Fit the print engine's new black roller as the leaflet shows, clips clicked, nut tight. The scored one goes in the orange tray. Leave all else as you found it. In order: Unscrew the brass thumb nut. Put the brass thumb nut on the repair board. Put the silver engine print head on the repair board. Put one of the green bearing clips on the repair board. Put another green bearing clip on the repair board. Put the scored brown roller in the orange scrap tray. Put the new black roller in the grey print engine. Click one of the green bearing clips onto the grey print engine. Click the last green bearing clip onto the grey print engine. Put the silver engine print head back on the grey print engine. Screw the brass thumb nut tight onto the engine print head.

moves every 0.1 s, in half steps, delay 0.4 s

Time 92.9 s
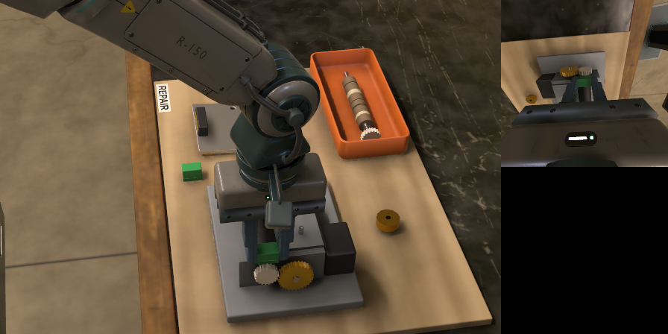C542 R503675409498600502401498483025e444559381

hold
hold
R502502501500500500500
hold
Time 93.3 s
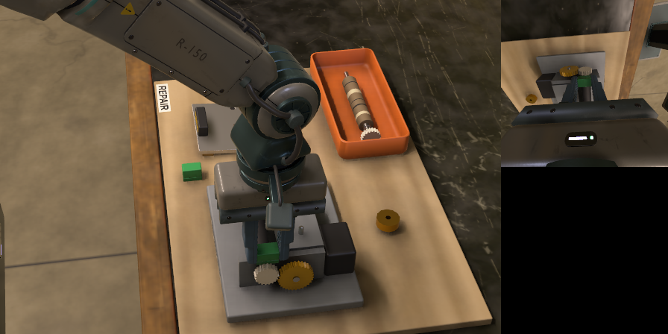C542 R503675409498600502401498483025e444559380

hold
R502502501
hold
hold
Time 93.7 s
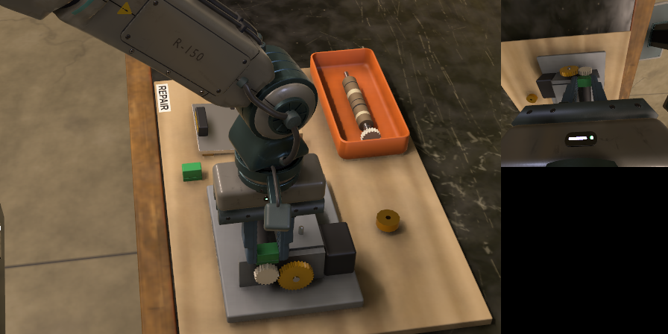C542 R503675409499600503401499483025e443559380

R502498501500500500500
hold
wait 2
R497492501
R496486503
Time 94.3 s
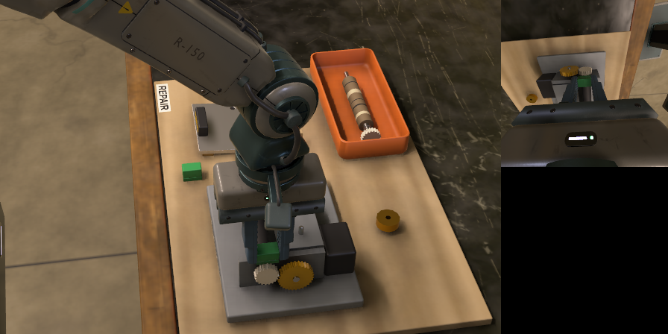C542 R503675409498600502401499483025e443559380

R496490503
hold
hold
hold
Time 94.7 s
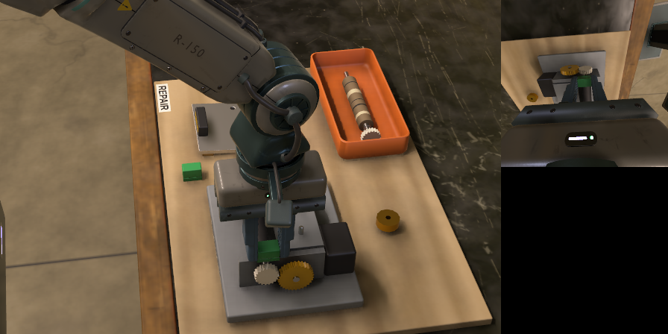C542 R503675409499600503401499483025e443559381

R498504499500502500500
R496512498
R498516499500502500500
R500518500
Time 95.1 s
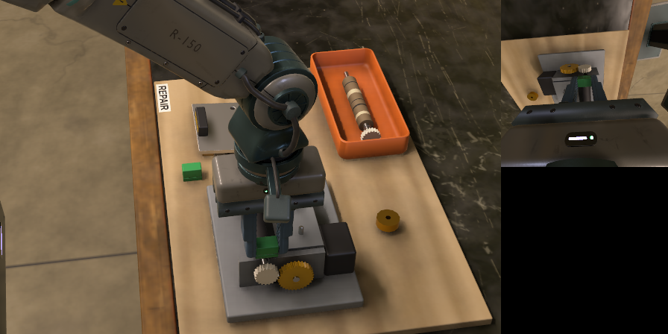C542 R503673409499600502401499483025e442558381

R501518498
R501526498
R501534498
R501540498
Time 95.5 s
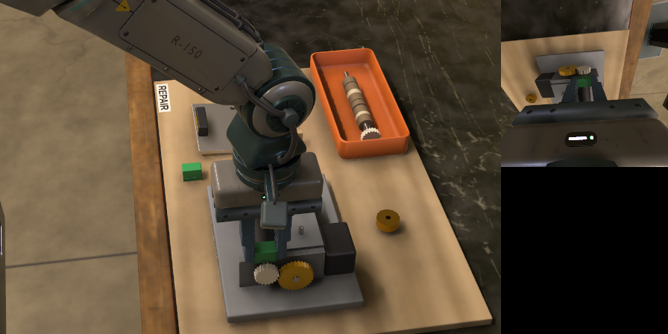C542 R503675409499600503401499484025e443559381

R500532496
R500528496
R500514496
R500500496
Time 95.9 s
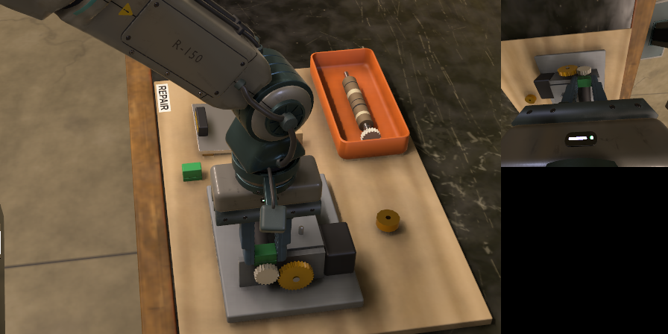C542 R503677410499600503401500484025e444559381

R500492496
R500488496
hold
R501496498
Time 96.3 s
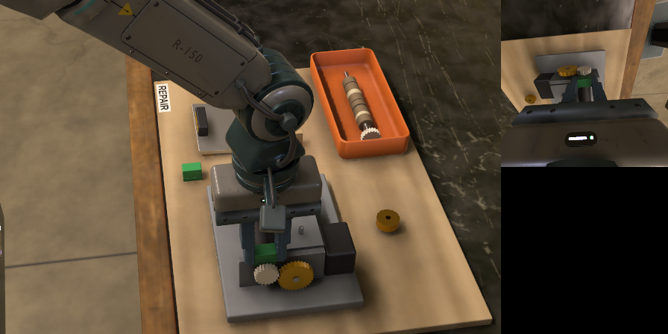C542 R503677410499600503401500484025e444559381

hold
R499500502
R500500500
R500492500
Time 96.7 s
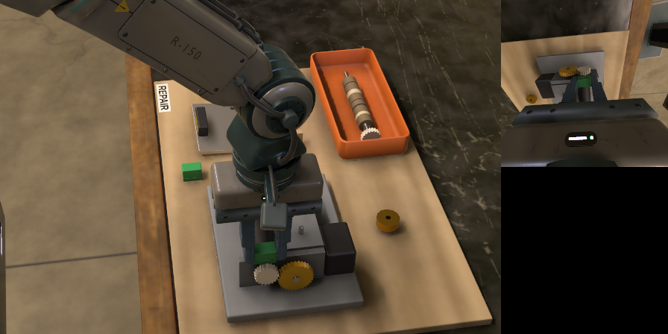C542 R503675409499600503401499484025e443559381

R500486500
hold
R500496500
R500500500
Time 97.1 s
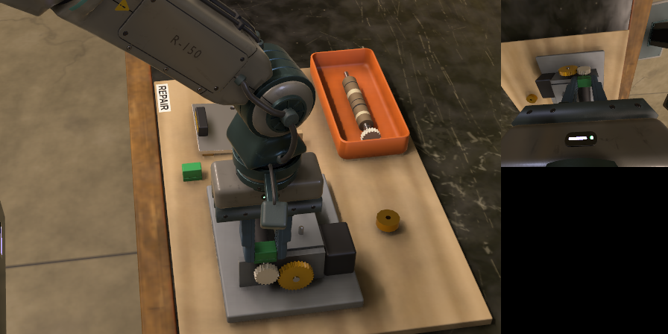C542 R503675409499600502401499484025e443559381

hold
R499502502498500499500
R501504503490500497500
R500508504481498497500
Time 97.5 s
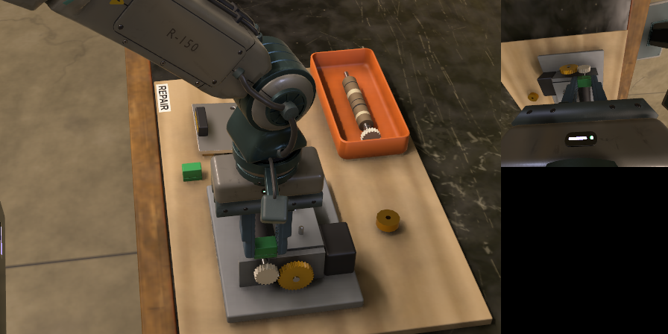C542 R503673409499600502401499484025e441558381

R500512504483498498500
R499514502490500497500
R501514498
R498512499500500500500
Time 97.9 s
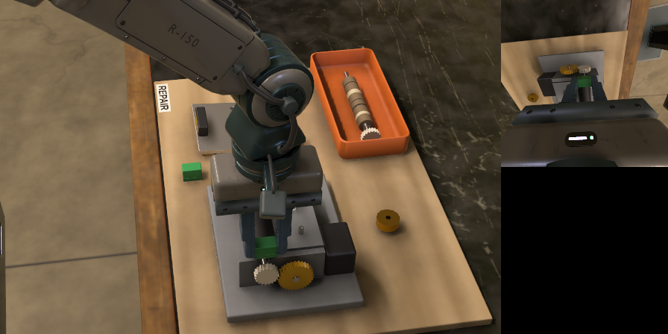C542 R503674409500600498401499484025e442558382

hold
hold
R499508497
R499504497
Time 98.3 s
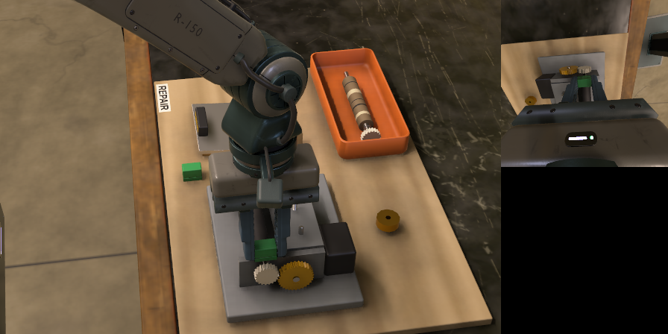C542 R503675410501600491401500484025e443558386

hold
R500504496
hold
hold
R501502498
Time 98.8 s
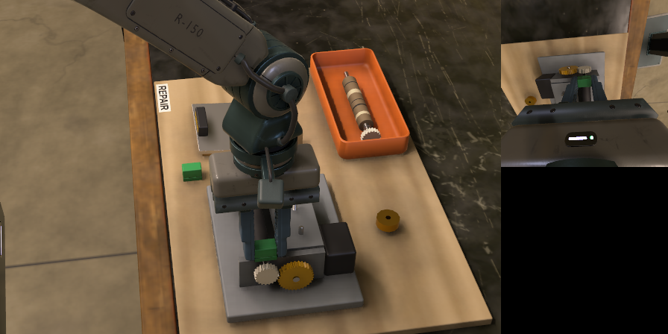C542 R503675410501600492401500484025e443558386

hold
R501504498
R500504500
R500504500
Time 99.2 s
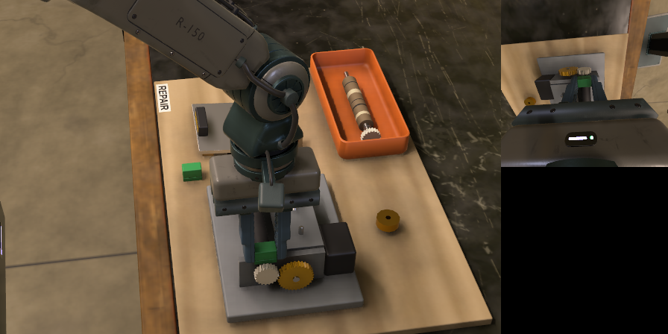C542 R503676409501600492401499484025e444559385

hold
hold
R500500500
hold
hold
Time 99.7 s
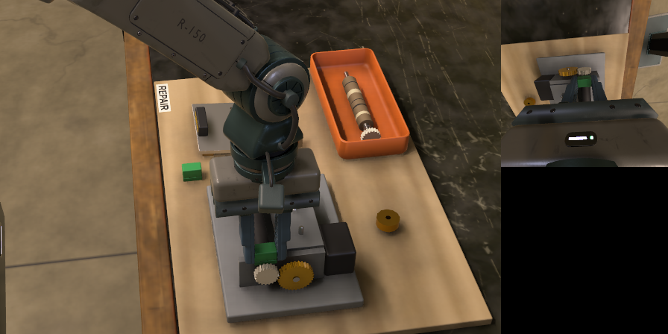C542 R503677409501600492401499484025e444559385

hold
R500500500500500500510
R500500500500500500509
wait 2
R504500500503500499500
R504498500507500499500
R504496502509500500500
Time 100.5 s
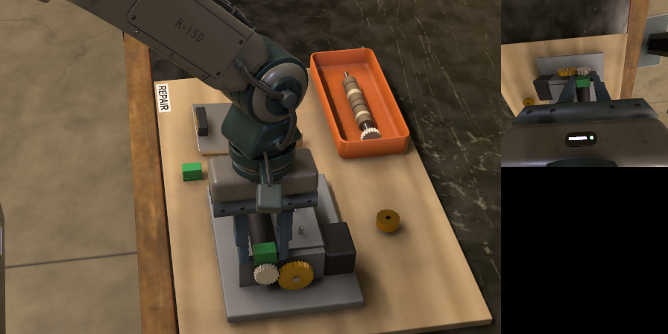C542 R502677409500600492401499484033e444559385

R504494502512502499500
R504492502510502498500
R504494502505500498500
hold
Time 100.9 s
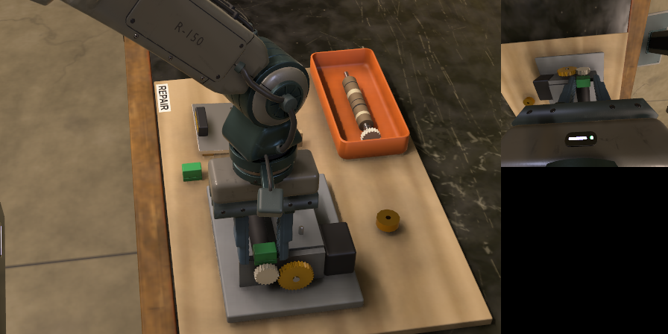C542 R502676409500600495401499484034e444559385

hold
R504498502501500498495
R504496502
hold
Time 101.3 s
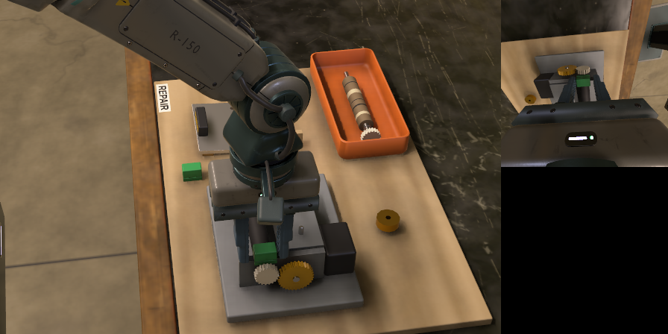C542 R502676409499600500401499484034e443559382

hold
R500500500500500500471
hold
hold
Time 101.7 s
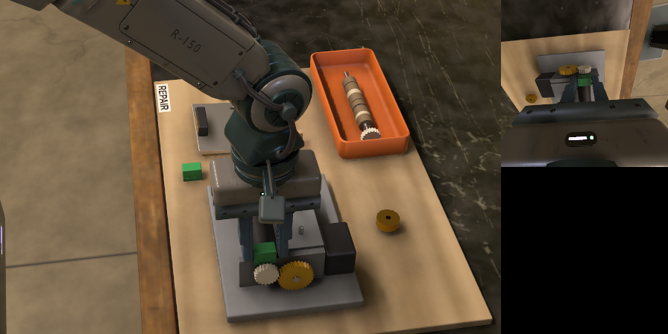C542 R503675410500600500401500484029e443558382

R500504500
R500510500
R500516500
R500522500
R500528500
R500532500
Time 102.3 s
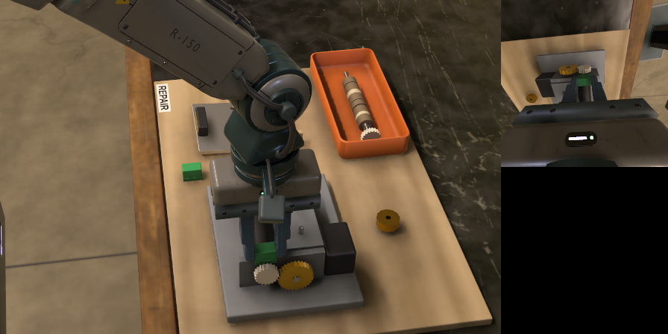C542 R503675410500600500401500484025e443558382

R500534500
hold
R498522499
R498510499
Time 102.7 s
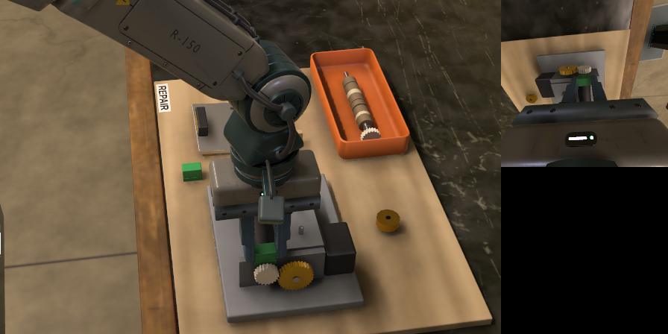C542 R503676410500600500401500484025e443559382

R498502499
R498496499
hold
hold
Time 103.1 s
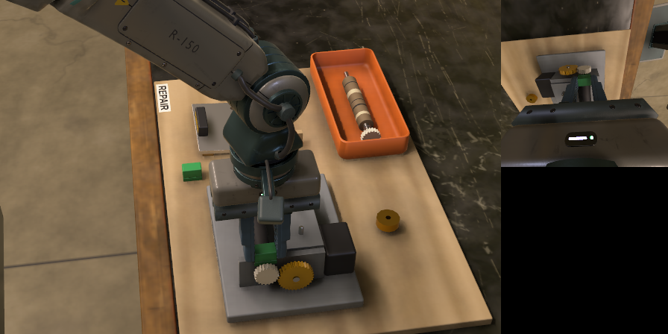C542 R503676410501600500401501484025e443559382

R500494500
hold
R500492500
hold
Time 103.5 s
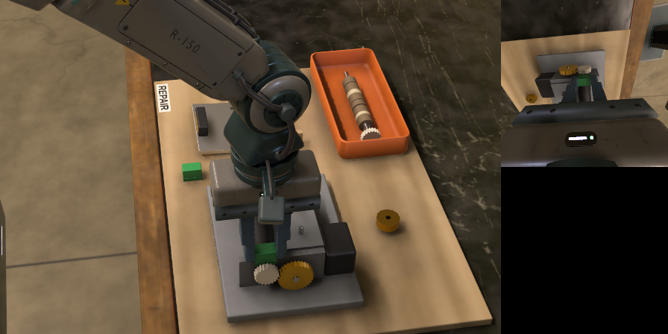C542 R503676410500600500401500484025e442559382

hold
R498500499
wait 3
R498500499500500500512
hold
hold
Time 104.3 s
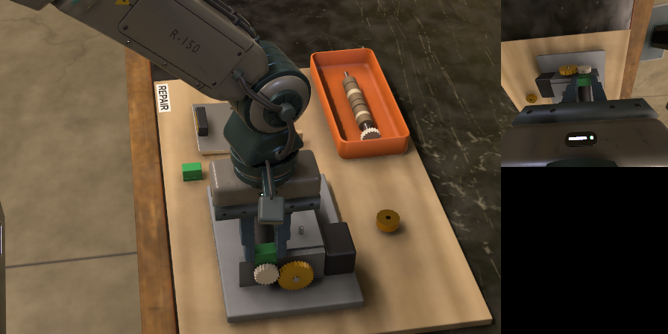C542 R503676410500600500401500484025e443558382

hold
R499492502
R497472505
R489462521
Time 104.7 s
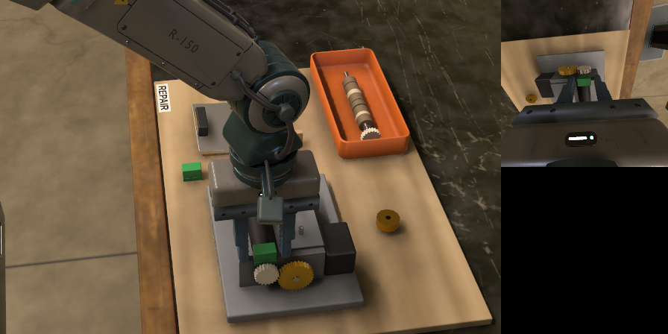C542 R502676410500600500401500484037e442558382

R472472555
R458488584
R453496599
R450498600
R450500600
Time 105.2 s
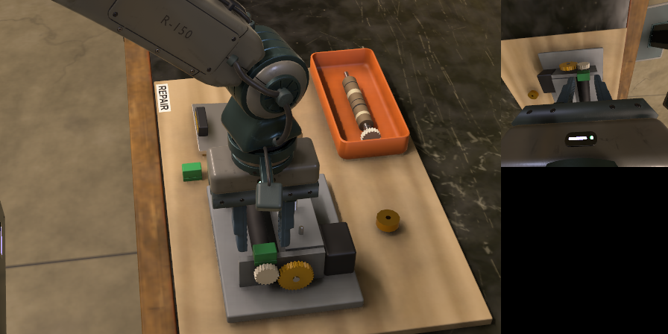C542 R502671411501600500401501484037e439557384

R451500603
R451502603
R453514595
R460538580
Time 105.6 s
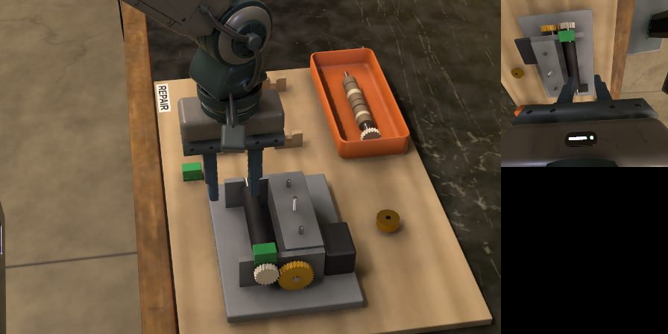C542 R492669430500600500401500484037e436555391

R471556557
R485554530502500501500
R495538511
R499518502
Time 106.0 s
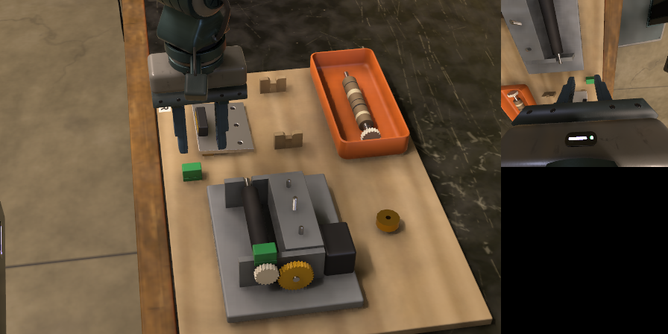C542 R483670449500600500401500484037e438556400

hold
hold
hold
hold
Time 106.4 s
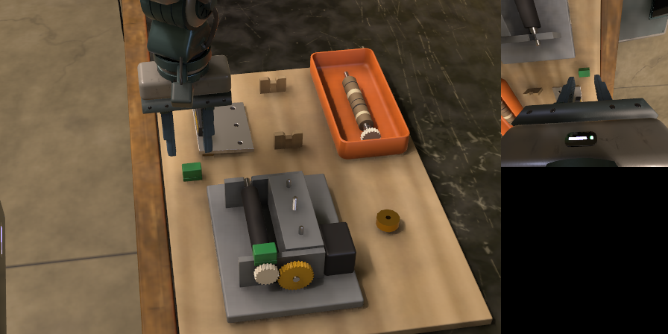C542 R478681459500600500401500484037e445560406

R501520498
R501540498
R501544498
R500532500
R500518500
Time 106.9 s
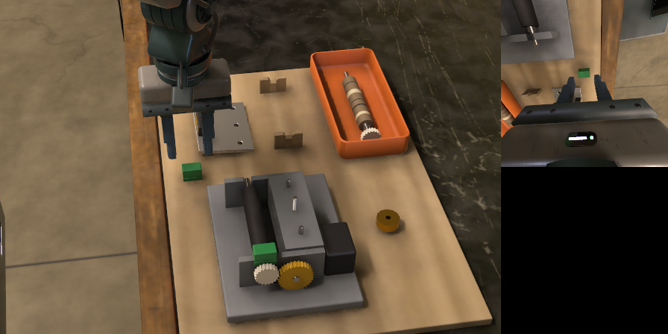C542 R478681459500600500401500484037e446560406

hold
hold
R500500500500500500463
R500500500
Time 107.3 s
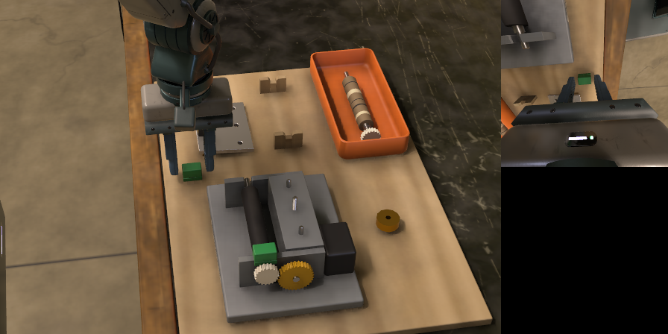C542 R478689459500600500401500484037e450563409

hold
hold
R500496500
R500478500
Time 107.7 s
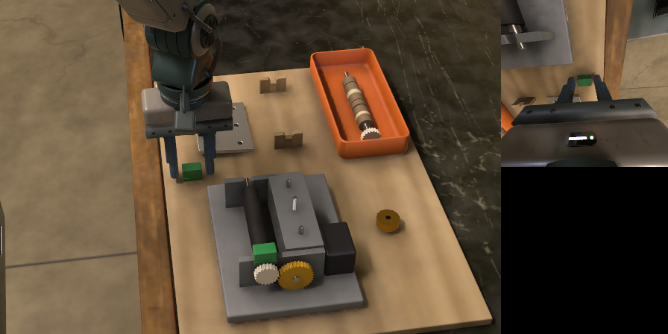C542 R478690459500600500401500484029e451564409

R501454498
R505424494
R513408487
R538418465
